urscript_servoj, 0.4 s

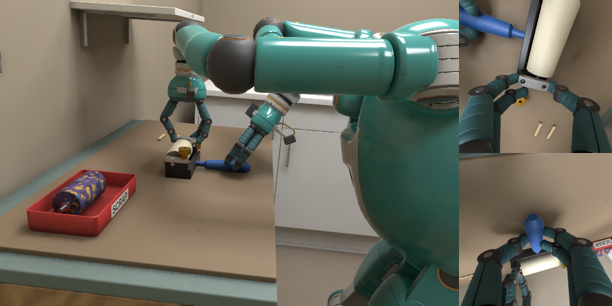R joints 111 28 -91 121 52 -76 33, 397 93 35, 51 24 -82, -11 97 21, 18, tips 0 -19 145, 12 18 146, -12 14 144. L joints 97 35 -63 80 -95 98 84, 529 44 66, 0 1 -100, 94 35 0, 35, tips 0 27 145, 12 -32 147, -12 -19 144. Torso joints 452. Base. Camera 254 934 309, 17 -94 -29, -98 -20 7
servoj([1.9333, 0.4849, -1.5811, 2.1172, 0.9112, -1.3348, 0.5793]) # right
rq_move(219) # right
set_thumb([0.000, -0.019, 0.145]) # right
set_index([0.012, 0.018, 0.146]) # right
set_middle([-0.012, 0.014, 0.144]) # right
servoj([1.6845, 0.6190, -1.0988, 1.3947, -1.6631, 1.7087, 1.4689]) # left
rq_move(184) # left
set_thumb([0.000, 0.027, 0.145]) # left
set_index([0.012, -0.032, 0.147]) # left
set_middle([-0.012, -0.019, 0.144]) # left
set_torso([0.452])
set_base([0.000, 0.000, 0.0000])

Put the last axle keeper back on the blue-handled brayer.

rq_move(249) # right
set_thumb([0.000, -0.009, 0.142]) # right
set_index([0.012, 0.008, 0.142]) # right
set_middle([-0.012, 0.008, 0.142]) # right
servoj([1.6730, 0.6161, -1.1058, 1.3954, -1.6722, 1.6961, 1.4684]) # left
rq_move(214) # left
set_thumb([0.000, 0.017, 0.143]) # left
set_index([0.012, -0.016, 0.144]) # left
set_middle([-0.012, -0.019, 0.145]) # left
